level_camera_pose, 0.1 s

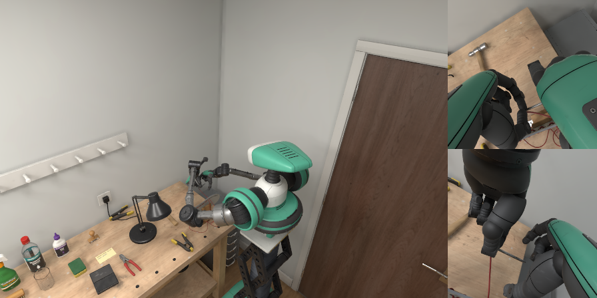R -88 1158 1437, -24 97 0, -70 -17 69, 49, tips 15 3 124, 15 90 125, 6 43 74, -10 40 66, -22 40 59. L -118 1161 1399, 42 90 -15, 67 -42 -62, 0, tips 17 -39 106, 21 -52 108, 6 -45 63, -10 -43 56, -22 -42 51. Base. Camera 1406, 2 52 85, 100 -3 0
R478790609476597500430483569049t500500500i500500500m500500500r500500500l500500500 L470790600542590485567458438000t500500500i500500500m500500500r500500500l500500500 B500500500

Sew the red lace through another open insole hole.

R482788612476597497432485572049t501500499i500499500m500500499l501500499 L470787600544589488567459438000t501492496i500508495
